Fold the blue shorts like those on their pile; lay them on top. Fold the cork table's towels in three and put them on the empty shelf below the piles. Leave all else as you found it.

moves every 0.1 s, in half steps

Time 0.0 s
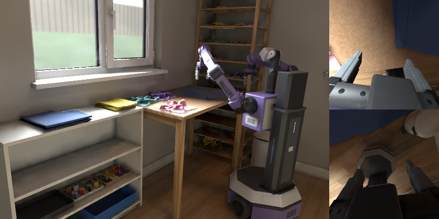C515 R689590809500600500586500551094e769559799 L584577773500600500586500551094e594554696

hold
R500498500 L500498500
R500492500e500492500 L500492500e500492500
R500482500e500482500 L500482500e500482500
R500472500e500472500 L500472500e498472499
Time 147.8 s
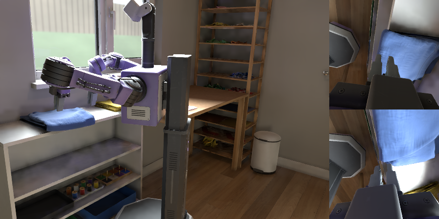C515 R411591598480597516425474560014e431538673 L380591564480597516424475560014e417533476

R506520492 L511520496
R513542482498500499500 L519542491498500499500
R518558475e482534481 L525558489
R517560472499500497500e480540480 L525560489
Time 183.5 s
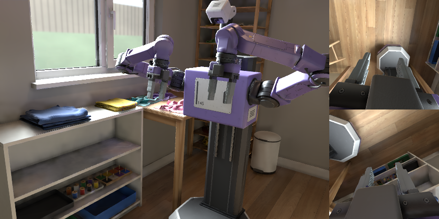C515 R499565528487599490422484440050e459534600 L555555478490599491430500572060e642524475

B448500495
B441500496
B437500498
L500500500 B437500498
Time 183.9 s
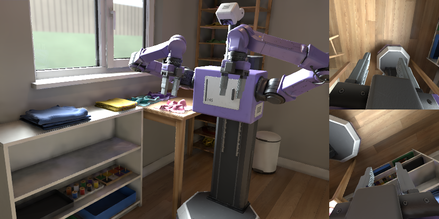C515 R514564549487599490422483440050e474534619 L570554499490599490431500572060e656524494

B441500498
B448500498
B458500498
R495502496500500500500 B470500498
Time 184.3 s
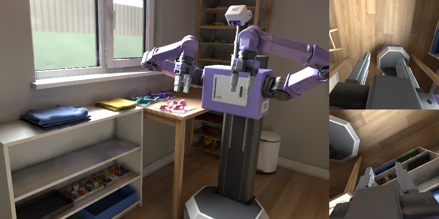C515 R529564567486598489422483440050e488534636 L585554517489599490430500572060e670524511

B484500498
B496500497
B501500494
B501500488
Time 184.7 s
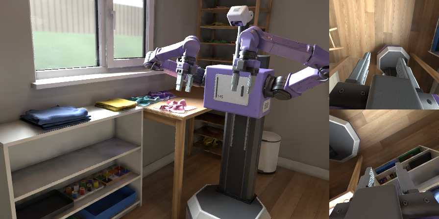C515 R530564571486598490421483441050e490534641 L585554520489599490432500573060e670524514

B500500481
B500500473
R500500504 B500500466
B500500459
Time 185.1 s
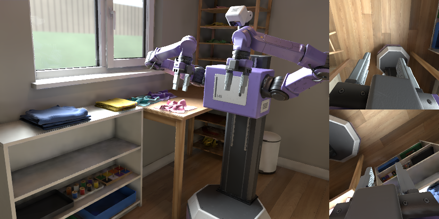C515 R526564577485598491417483448050e491534651 L577554523489599491437500578060e662524510

B500500453
L499500502 B500500447
B499500441
B499500436
